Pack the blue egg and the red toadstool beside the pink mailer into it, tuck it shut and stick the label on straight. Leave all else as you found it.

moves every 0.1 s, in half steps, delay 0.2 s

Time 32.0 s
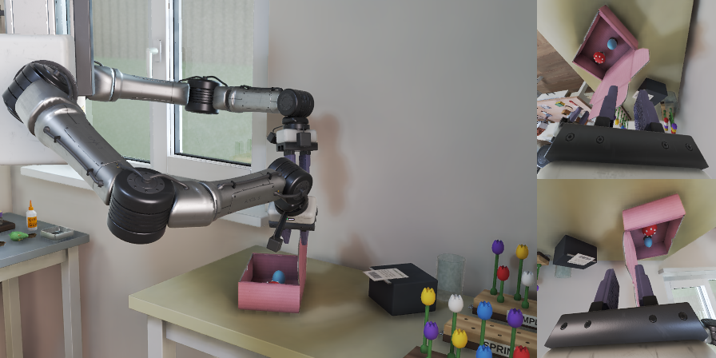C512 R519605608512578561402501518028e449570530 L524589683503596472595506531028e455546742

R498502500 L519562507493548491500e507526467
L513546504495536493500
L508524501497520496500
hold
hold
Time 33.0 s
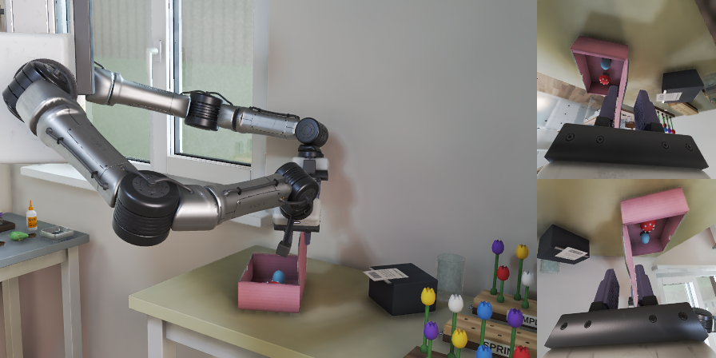C512 R519608611510576564401501514028e450571532 L529607685496594466599499487028e457554734

R505534530 L499542482
R503528522 L500534488
R502516514 L501520492
R499510506
L491520493
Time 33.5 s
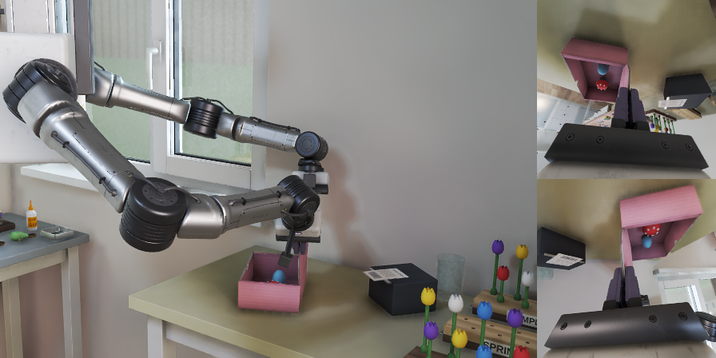C512 R521614616510576564401502514003e451575537 L530614683497594465599498487002e457557730

hold
hold
R491508507500502500500 L489520494502496502500
R491508507500508500500 L487520494502490502500
R487508508500520502500 L483520495500478502500
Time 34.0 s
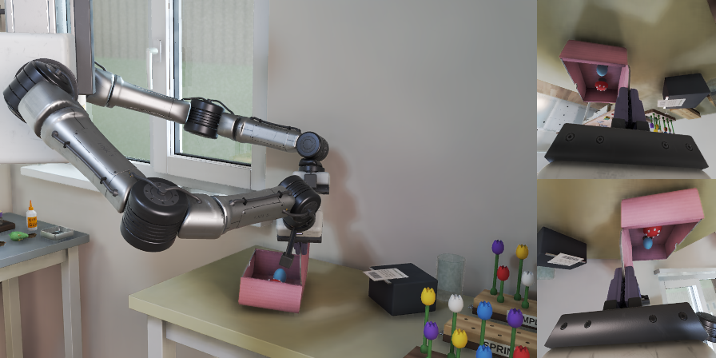C512 R521614616511576564401502515002e451575537 L530614683497594465599498488002e457558730

R485508508500534502500 L479520493500466502500
R481508511500546502500 L474520492500454502500e484508539
R480508513500554502500 L472520490500446502500
R480508515502556502500 L472520490500444502500
R482508515502558502500 L474520488500442502500
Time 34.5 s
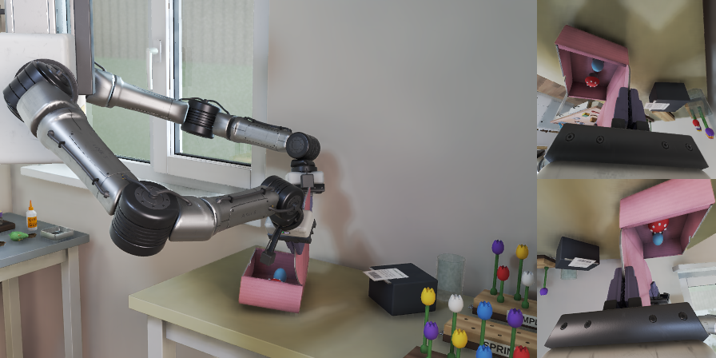C512 R519614617531576557412502547002e447576533 L527614683510594466598498522002e453558740

R484508517500556502500 L476518486501442504500
R484508517500556502500 L478518485501442504500
R487508518502556502500 L477518483501444504500
R487508518502556502500 L477518483498444502500e500506498
R485508519502556498500 L477520483498442500500
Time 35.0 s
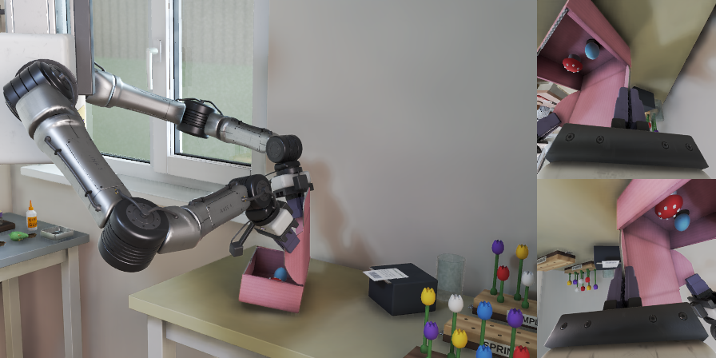C512 R516615620557575534447502585002e442586538 L523614680526593474574498568002e450560746

R483510519501556494500 L475520482497442496500
R481512519502556488500e488550565 L473522482495442491500
R481514519504554485500e486548565 L473524484492446487500
R481514519505550483500e481544564 L474526486492450485500
R480514515505542481500e478538556 L476526488491458483500
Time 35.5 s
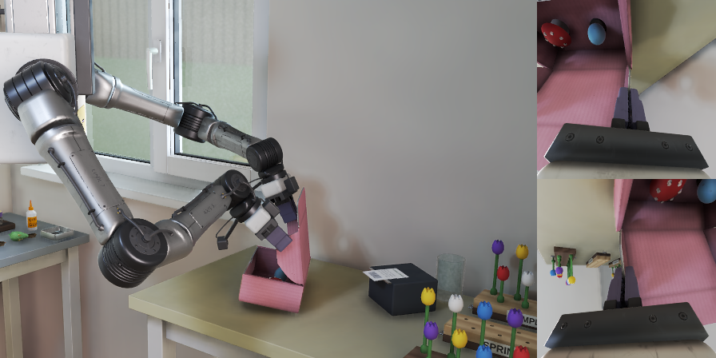C512 R512616624574567501496502600002e439599553 L517616676546588488530498595002e447564746

R479516511505528479500e475530534 L476528491491470481500
R479518507503516477500e474522516 L477530495493484479500
R479518505498506476500 L478530499495494479500
R478518503498502476500 L480530501497500478500
R480518503496498476500 L482530503499502478500
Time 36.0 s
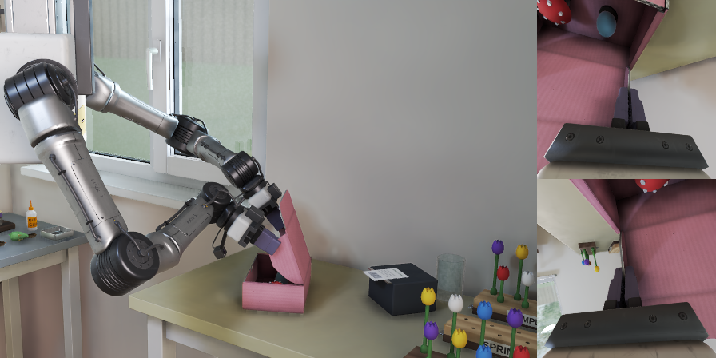C512 R507619627586549484520498598002e432607561 L512619674566575494507502600002e441574748

R482518503494496477500 L482528503499502478500
R482518503494494475500 L484530504499502478500
R482520503494494475500 L484528504501504478528
R486518500495494479500 L486526502501504480500
R490512502498496484500 L490520502500502486500
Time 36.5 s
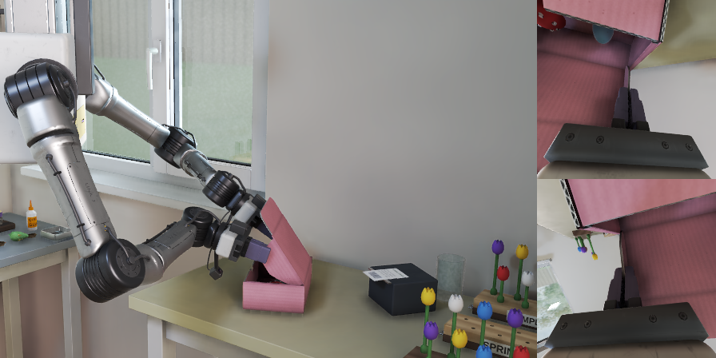C512 R502624627595526484517498599002e426610560 L508625675582556490510502599002e432583751

R494506501498498490500 L494514501501502494500
R498504500
R500502500 L500502502500500498500
hold
L498500500500500500500
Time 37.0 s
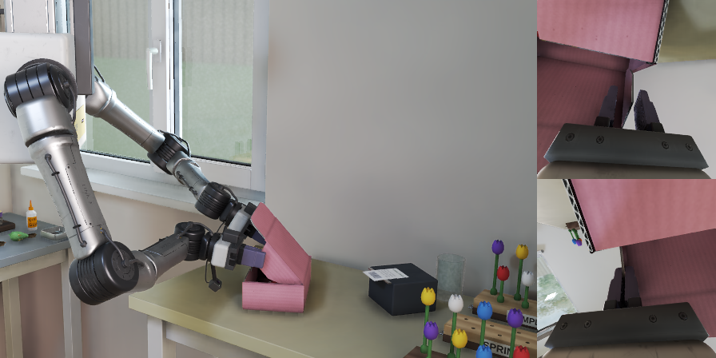C512 R501626627597518486515499599002e424610559 L507628675586550489512501599030e429586751

hold
L498500500
L490496502
L478488503500500502540e498492512
L460474502501500504500e497486521
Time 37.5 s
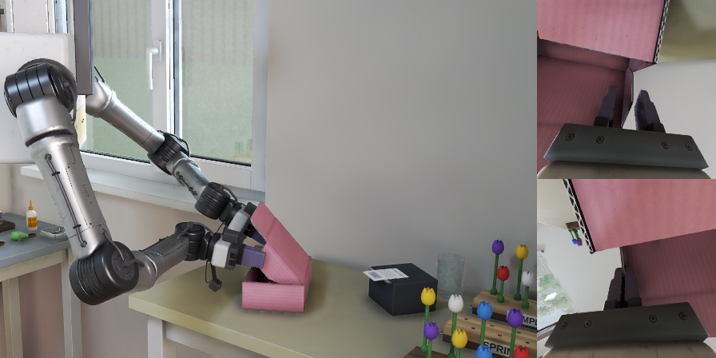C512 R501626627597518485515499599002e424610559 L506627676586550489512501599030e429586751

L447460498502500510500
L441446487503500520500
L444434476505502530500
L460424464506502540500e550456484
L475420455507502545500e568448465
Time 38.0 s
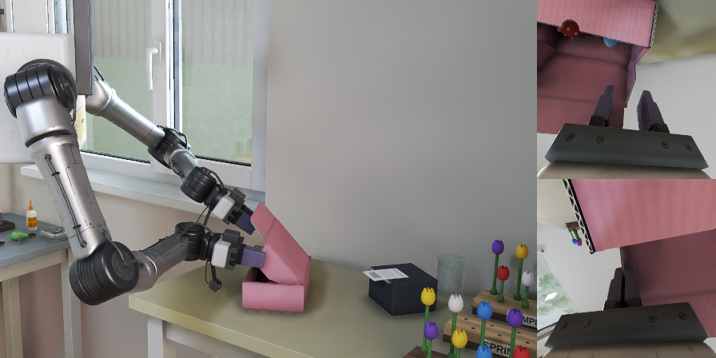C512 R501626627597518485515499599002e424610559 L493616674579561490512501599047e430581755

L496426448507502547500e575446448
L510440448507502547500e571450437
L523466454505502544500e557462437
L529490463503502536500
L523514476503502522500
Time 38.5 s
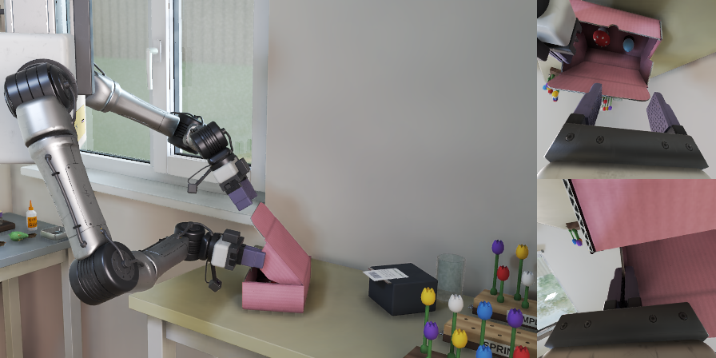C512 R501626627597518485515499599002e424610559 L492600662548588493514500599070e447569743

L510526488502500510500
L498530498500500500500
L490528502499500492500
L488528502498500490500
L488530502498500490500
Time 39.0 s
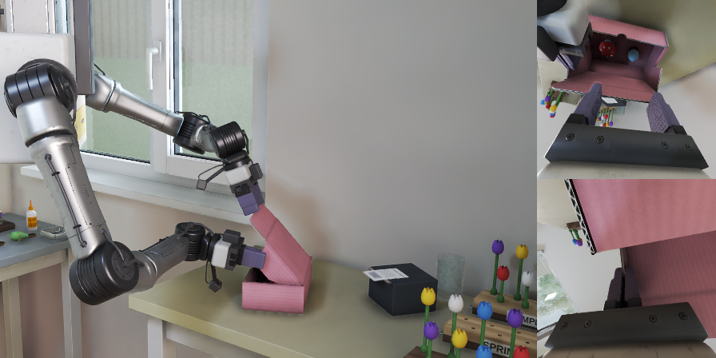C512 R501626627597518485515499599002e424610559 L494604659539592494515500599070e449569738

L490532502498498490500
R496498503502498500524 L492532501498498490500
L496528501499500492500
L500524502499500494500
L502516502499498496500
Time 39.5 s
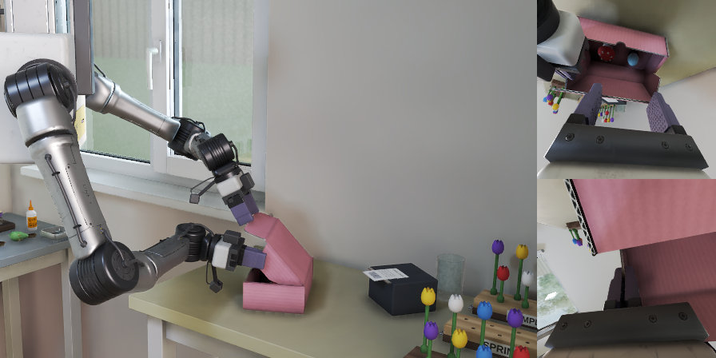C512 R501626627597517485515499599002e424610559 L491611659548588493515500599070e445575740

L502510500
hold
hold
hold
hold
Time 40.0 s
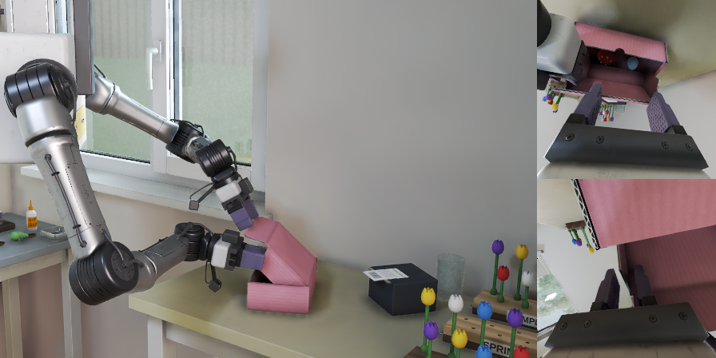C512 R501626628597517486515499599026e424610559 L491613659549587492514500599070e444576740

hold
R488498502e501498496
R476494502498500500474
R459488496496496503500
R452480487493490509500
R465472471487482518500
R490464461480474525500 L500502500
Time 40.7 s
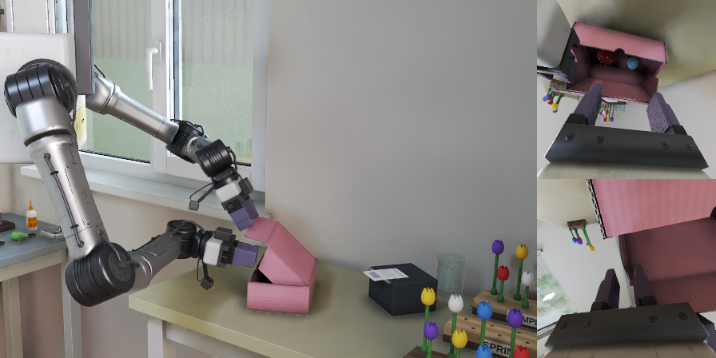C512 R493623627597520489511501599017e422610555 L491613659549587492514500599070e444576740

R520462460476466530500e542434419 L500504500
R544470469475462534500 L498510500
R560480481473462534500 L496516501
R568486492471462537500 L492522501
R569496502471462537500 L490524503e494506503
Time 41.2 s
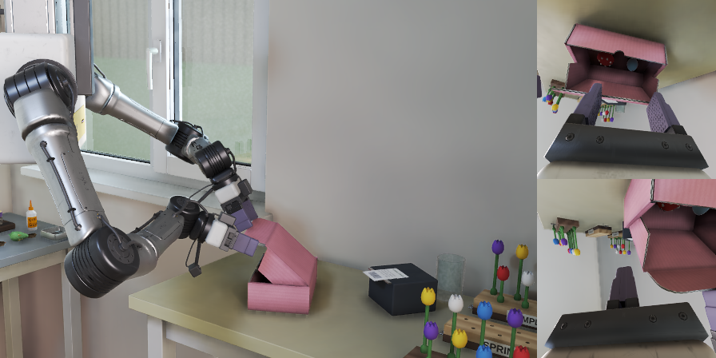C512 R499615618588546509479521595000e432594537 L491614659549587492515501599070e443577740

R570504510473462536500 L490524503
R567512518473462536500 L490524503
R564516525473460538500 L490528502
R559524531472460539500 L492524501
R556528536471462537500 L496520501
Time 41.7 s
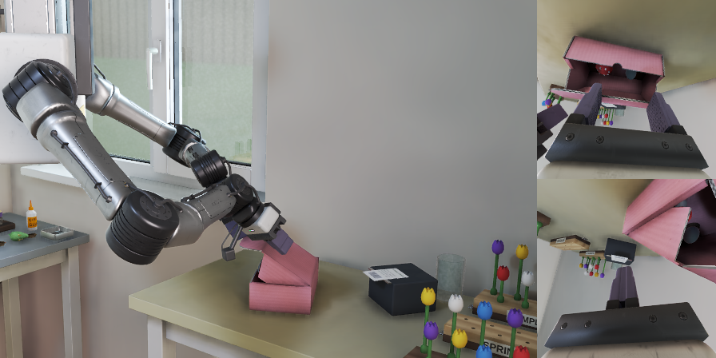C512 R517617621562575521440529574000e451578539 L488621660549587492514500599070e441579741

R551534543473462536500 L498512502
R550538547473462536500
R546542552473462534500 L500502500
R541544554473464534500 L500502500
R532546550476468530500
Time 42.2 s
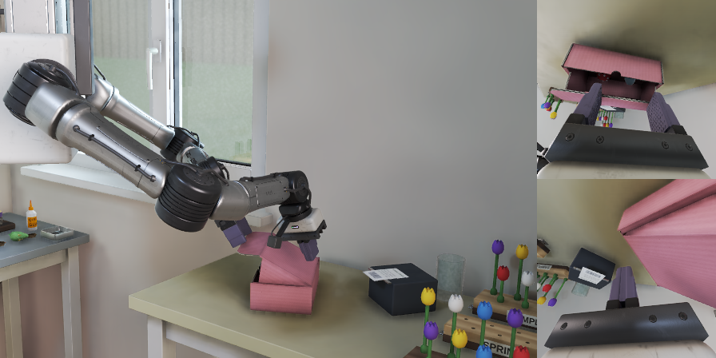C512 R531626632527595515411519542000e468570563 L487624660549587492514500599070e440581741

R527546544480472527500
R520546535483476521500
R512546526488484514500
R507548517491490509500
R500550510493494505500
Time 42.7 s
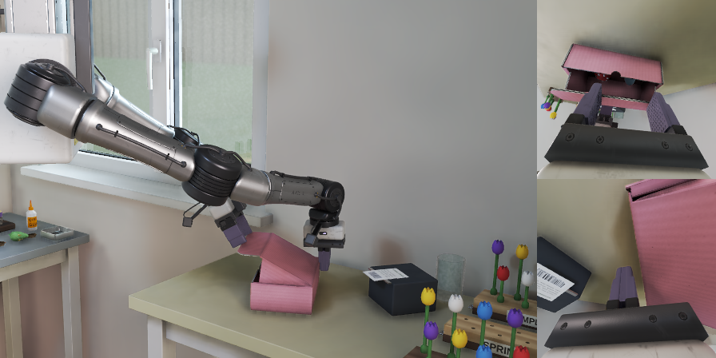C512 R538637643504600504402503518000e473568592 L487624660549587493514500599070e440581741

R491548505
R486540498498500500500
R482528499500500500500
R484514502
R490508500
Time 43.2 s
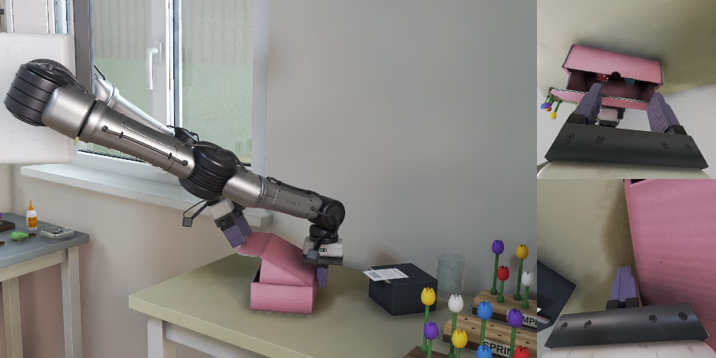C512 R535648645500600500401500515000e469571609 L487624660549587492514500599070e440581741

hold
R492506501
hold
hold
L504504501499500494500
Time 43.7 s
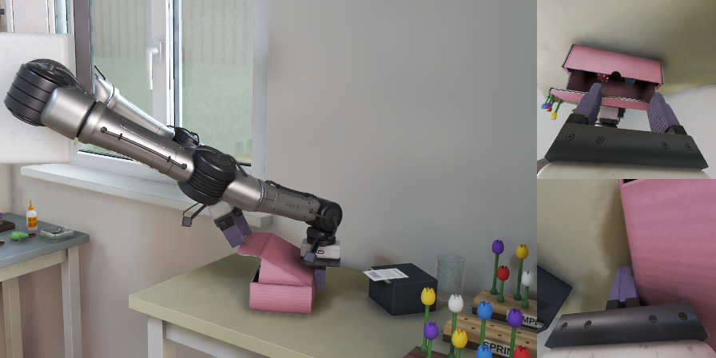C512 R535649645500600500401500515000e469572607 L487624660549587492515500599070e440581741

R494506501 L506510501498500490500
L508518499498500484500
R494506501 L512522498499498478500
R494508501 L514524498498498474500
L516524498496500472500
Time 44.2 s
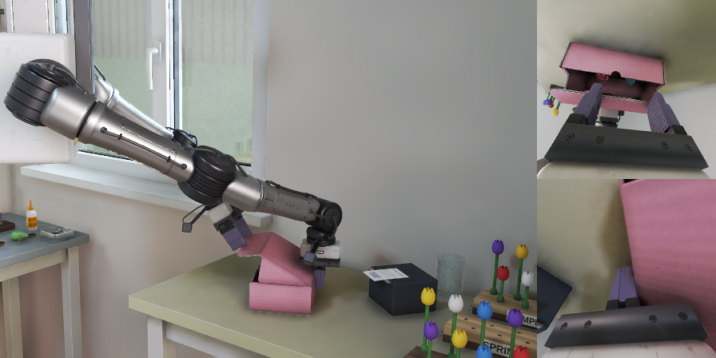C512 R535649645500600500401500515000e469572607 L488626660557581491515500599070e438584742

L518524499496500476500e488514498
R494506501 L520522499497498482500
R496506501 L522518499498498490500
L520516499
R496506501 L520512499
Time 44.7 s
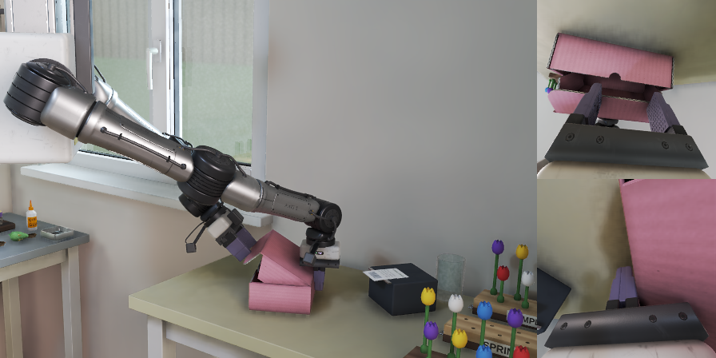C512 R535649645500600500401500515000e469572608 L492632659571570489515500599070e435587741

R496508501 L522510499
L520506499500498502500
R496510501 L516504498501498504500
R496514501 L512502498501500506500
R496516501 L506504499501500506500
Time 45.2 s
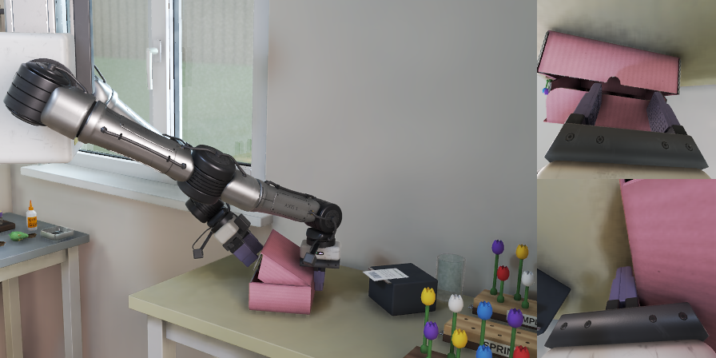C512 R535649645500600500401500514000e468572609 L496634658570571489515500599070e436587739

R494518501 L502504502501498506500
R494520501 L498506500501498506500
R494522501 L498504500501500508500
R494524499 L496504503501500508500
R492524499 L498504500
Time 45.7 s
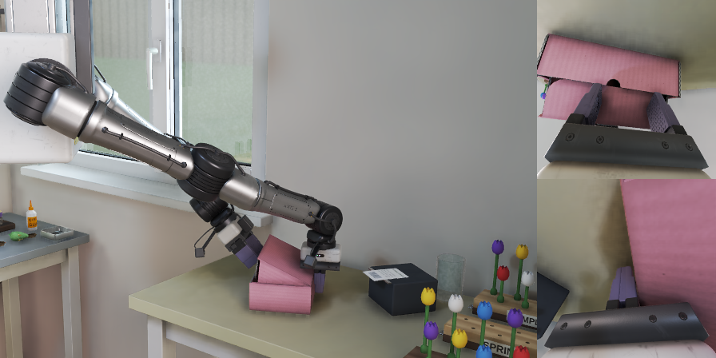C512 R535651645499600501401499515000e467571614 L496636658565575490515500599070e437587738

R491522497 L498504500500498502500
L498502500
R491518497e497510494
Re498512490
hold
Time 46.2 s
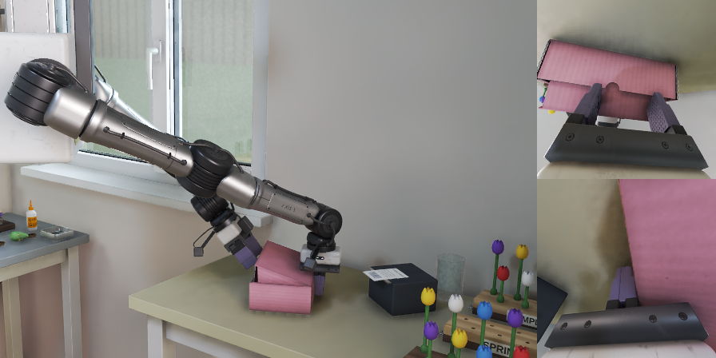C512 R535652645499600501401499515000e466571617 L495636659564577490515500599070e436587738

hold
hold
L496488499
L496476501e511486504
Re496508499 L504456501500500502500
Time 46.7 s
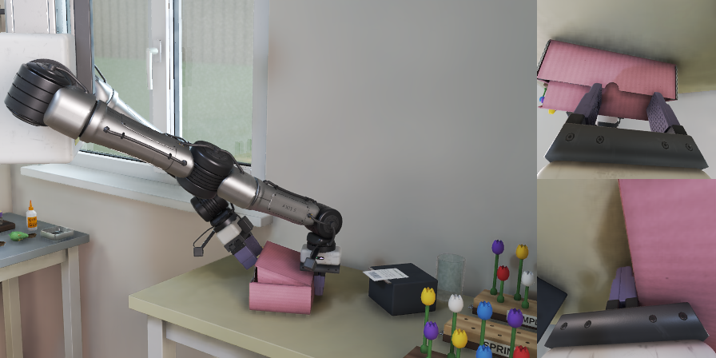C512 R535652645499600501401499515000e467571617 L495635659564576490515500599070e437587738

L517444504501500506500
L539450506501500508500
L555470506501500508500
L547502505501500508500
L527526506
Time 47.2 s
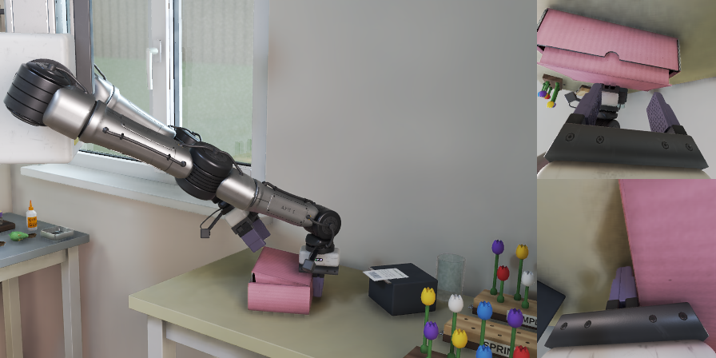C512 R534653645499600500401499515000e466571617 L503625660560579491515500599070e442579738

L505540505
L494542503
R502502500e498496512 L492538499e493512495
R506492501e503494506 L494534501
R512472500e516496459 L496526501
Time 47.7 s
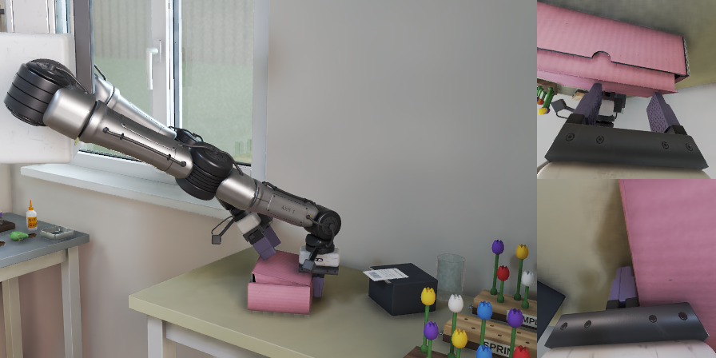C512 R534654645499600500401499515000e466571618 L506633661559581491515500599070e442582736

R512458496 L496520501500500502500
R509450495 L498516498
R508436499
R508422501
R508428499 L498500500
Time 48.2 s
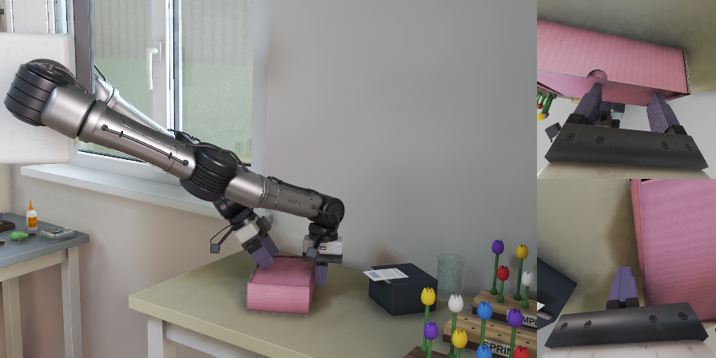C512 R536644645500600500401500514000e470570607 L505637660558581491515500599070e441583735

R504448499 L498488500
R502474500 L500462500
R502488500 L502440502
L502436502
L500448500e514474510
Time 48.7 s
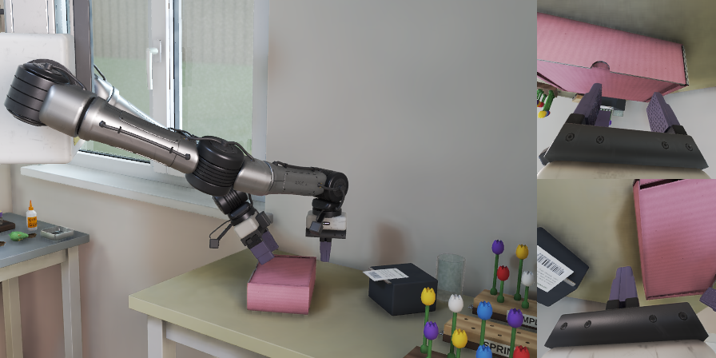C512 R538630645500600500401500515000e474565598 L505630661558581491515500599070e442581737

L500466500
L500484500
hold
hold
hold
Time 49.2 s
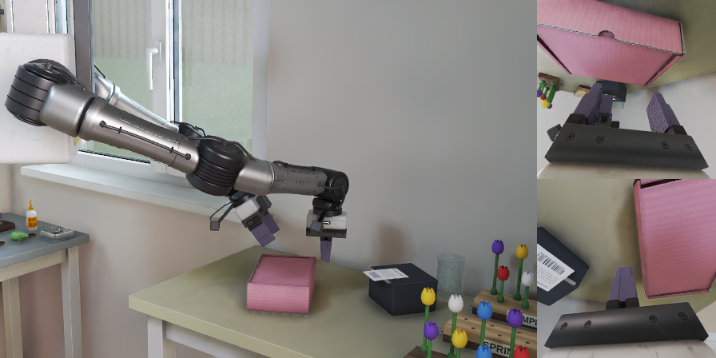C512 R538630645500600500401500515000e474565598 L505622661558581491515500599070e444577739

B501501500
B506506500
B512513500
B514515500
B510510500
hold
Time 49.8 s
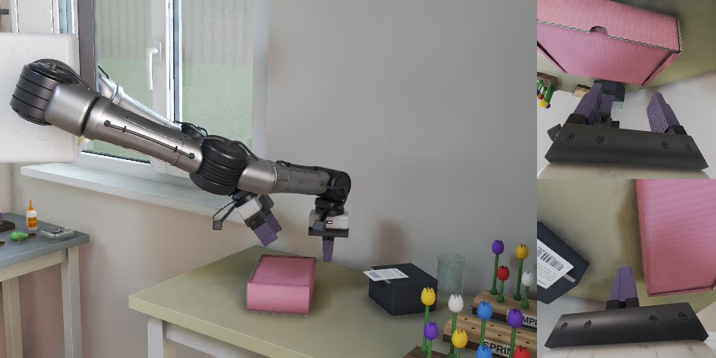C512 R541630650500600500401500515000e477565602 L508622666558581491515500599070e447577743

hold
hold
hold
hold
hold
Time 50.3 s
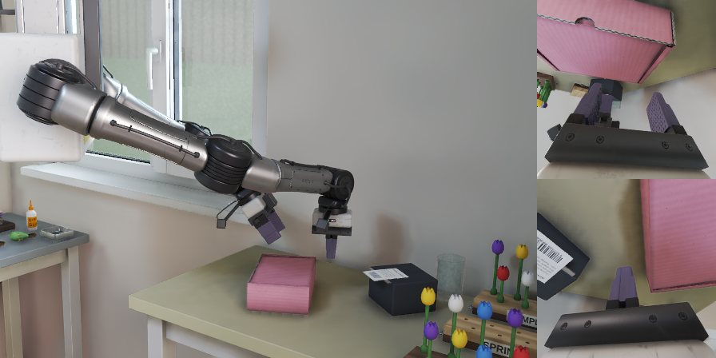C512 R542630650500600500401500515000e478565603 L509623666558581491515500599070e448577744

R501498492503496493524 L504500497503508504460
R503496481505492483500 L509500495507520507460
R504496463510488470500 L516502487512536512460
R505494455512482462500 L522502483517548516500
R506494446515478455500 L526502482519556519500
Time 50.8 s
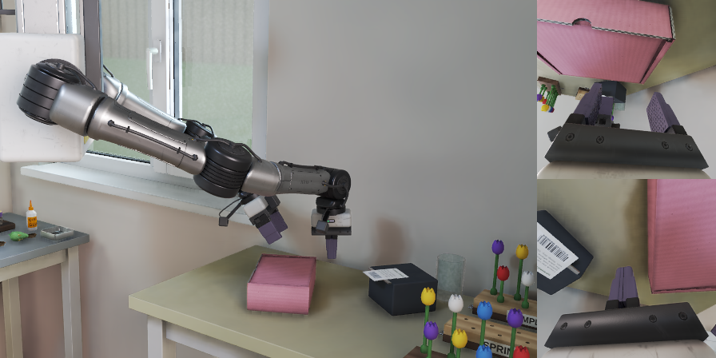C512 R542630648508600503401508511003e478565597 L510623665554583489524497597070e449576744

R510496446517476453500 L526500482519560521460
R512500446519476451500 L526502482520562523460
R512502448519476451500 L526502482521562521460
R515504449517478451500 L526500484521562521464
R517506453517478451500 L524500486521562521500
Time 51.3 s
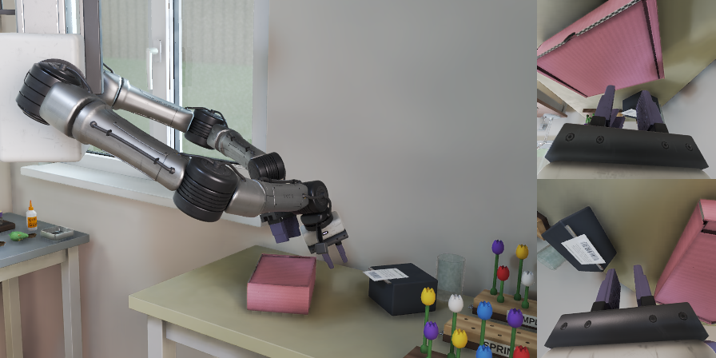C512 R545629633549584524415552494024e469571562 L517623660527595482574491566030e459563734

R522508458519476451500 L524500486519560521500
R523512462518476449500 L524500486519558519500
R526514470516476449500 L519500489517548516500
R526516482516476449500 L513500494512534512500
R528516496519476451500 L508500499507518505500
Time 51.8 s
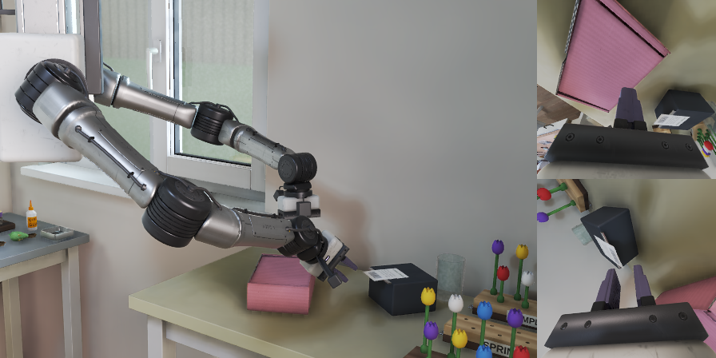C512 R550631622572550547448585490024e458580551 L524623656503600492598499520000e464559714

R524520509517478453500 L504500499502508502500
R519516517514482459500
R514510522512488470500
R510504515507492483500
R505500507503496491500
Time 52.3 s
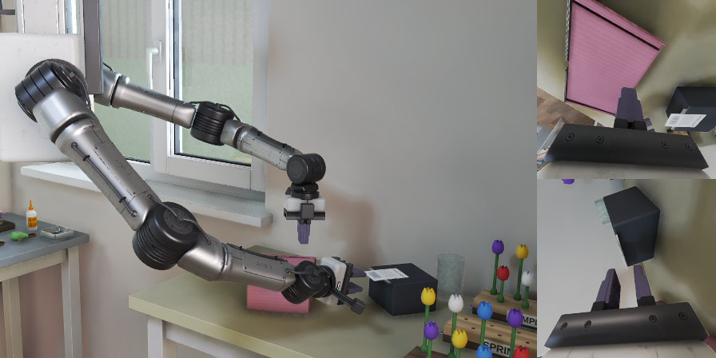C512 R556635624574514565485599496024e454593565 L525624656499600495599502511000e464558710

hold
hold
hold
hold
R507502507
R517502516500500500476
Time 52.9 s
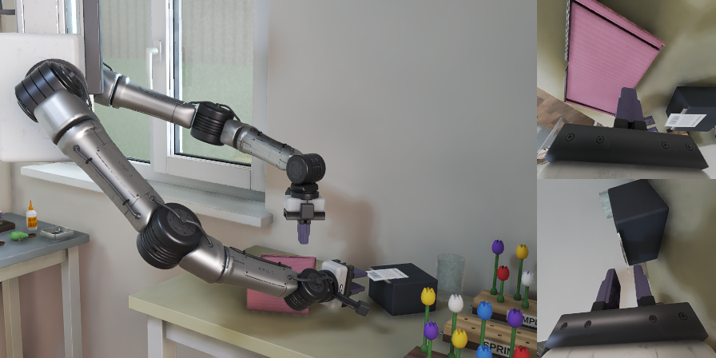C512 R556635625574511567489599496024e454594567 L525624656499600495599501511000e464558710

R529502528
R535504533
R533504531
R526502522
R514502512 L500500500
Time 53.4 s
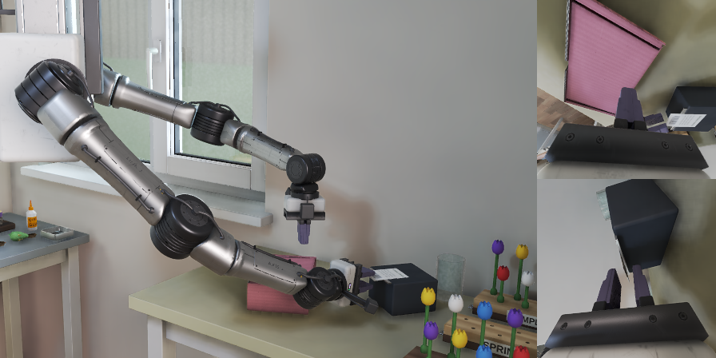C512 R563636631574511567489599497013e461591580 L525623656499600495599501511000e464558710

R507502505
R505504503
hold
hold
hold
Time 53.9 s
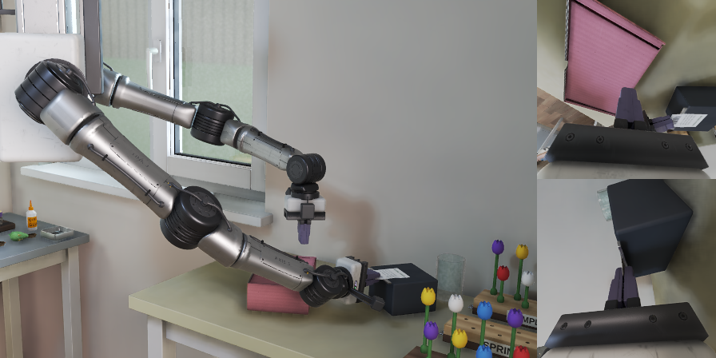C512 R565636632574510567490599497000e463589585 L525624656499600495599501511000e464558710

hold
R496506501
R488502498
R479494495
R468480487
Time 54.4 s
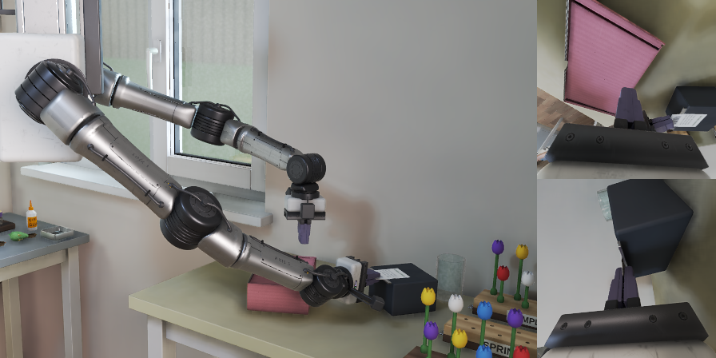C512 R565635632574510567489599497000e462590583 L525623656499600495599501511000e464558710

R462466479500502502500
R454452477501506504500
R443448474499510508500
R430450468500518512500
R424454467498524516500
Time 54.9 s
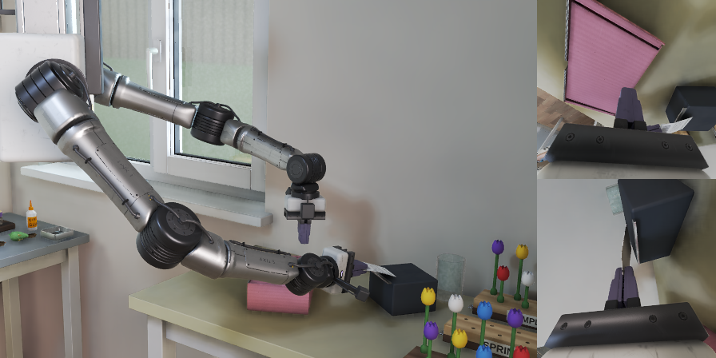C512 R554626627576514563485599497000e451594561 L525623656499600495599501511000e464558710

R416472478499528520500
R412486495499530522500
R411502524499528520500
R410510548498524516500
R414514570500520512500
